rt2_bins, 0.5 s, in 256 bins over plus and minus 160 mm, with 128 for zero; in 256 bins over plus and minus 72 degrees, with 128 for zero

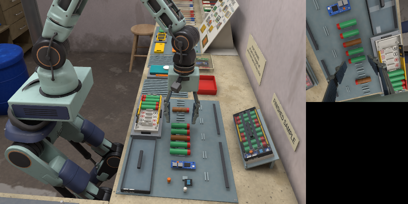R 472 -75 852, 0 -1 -100, -100 2 0, 75. Camera 439 -811 1421, -7 82 -57, 100 8 -1

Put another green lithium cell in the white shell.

0 128 128 119 128 128 128 117
